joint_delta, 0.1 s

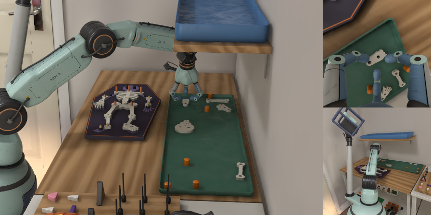R joints -31 39 54 8 67 -3, 561 383 30, -1 28 -96, 86 49 13, 38, tips 0 -28 133, 24 14 132, -23 13 133. Torso joints 28. Base. Camera 559 -1441 745, -5 92 -38, 100 5 1

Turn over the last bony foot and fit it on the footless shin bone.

R455583334388638568501t500500500i501500500m500500500 B500500500
